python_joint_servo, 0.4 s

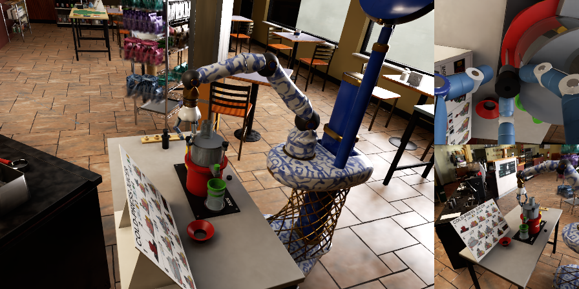R joints 17 38 23 69 -14 75 -155, 611 -42 274, 0 0 -100, -93 36 -1, 33, tips 0 -25 146, 21 12 146, -22 12 147. Torso joints 491. Base. Camera 924 1011 878, -34 -80 -50, -94 34 9
arm.servo_j([0.303, 0.667, 0.393, 1.210, -0.252, 1.307, -2.698])
arm.gripper.move(0.033)
arm.move_thumb(0.000, -0.025, 0.146)
arm.move_index(0.021, 0.012, 0.146)
arm.move_middle(-0.022, 0.012, 0.147)
torso.move(0.491)
base.move(0.000, 0.000, 0.000)

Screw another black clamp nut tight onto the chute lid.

arm.servo_j([0.304, 0.665, 0.391, 1.211, -0.249, 1.306, -2.694])
arm.gripper.move(0.028)
arm.move_thumb(0.000, -0.021, 0.146)
arm.move_index(0.017, 0.010, 0.146)
arm.move_middle(-0.018, 0.010, 0.147)
